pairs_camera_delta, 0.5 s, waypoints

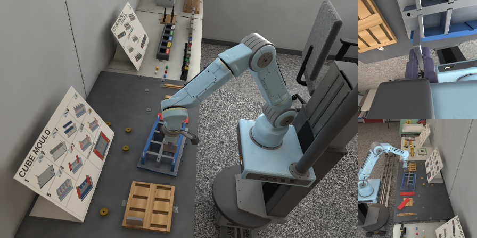R -34 105 984, -10 70 71, 16 -69 70, 9. Base. Camera 928, 10 -69 -71

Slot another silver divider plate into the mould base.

position x=+13 y=-69 z=+90 rotation rx=+0.0 ry=+1.8 rz=+1.5 grip=-9
